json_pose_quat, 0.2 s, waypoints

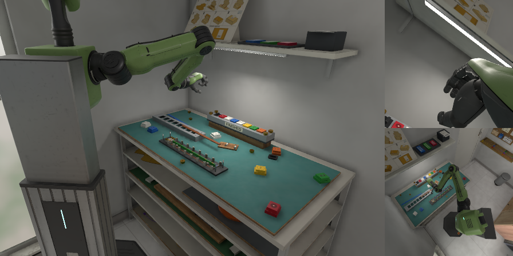R 491 -481 1153, 50 -50 -71, 50 -50 71, 35, tips 15 22 124, 24 73 125, 6 72 126, -10 40 66. Base. Camera -833 -507 1483, 92 5 -40, 6 -100 1
{"arm": {"position": [0.491, -0.481, 1.153], "rotation": [0.354, 0.854, 0.352, 0.148], "gripper": 0.035, "thumb": [0.015, 0.022, 0.124], "index": [0.024, 0.073, 0.125], "middle": [0.006, 0.072, 0.126], "ring": [-0.010, 0.040, 0.066]}, "base": [0.000, 0.000, 0.000]}

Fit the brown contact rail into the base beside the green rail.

{"arm": {"position": [0.493, -0.479, 1.153], "rotation": [0.354, 0.853, 0.353, 0.148], "gripper": 0.036, "index": [0.024, 0.073, 0.126]}, "base": [0.000, 0.000, -0.021]}
